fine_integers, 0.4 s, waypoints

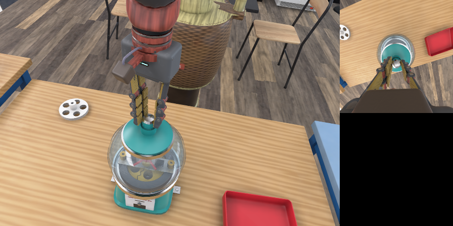R 715 36 1037, 1 1 -100, 18 98 1, 28. Base. Camera 1051 135 1422, -68 -11 -73, -26 96 9
71542,3609,103745,2838,31227,180,2780,0,0,0

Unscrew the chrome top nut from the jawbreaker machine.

71567,3598,103773,2846,31224,165,3797,0,-16,-1
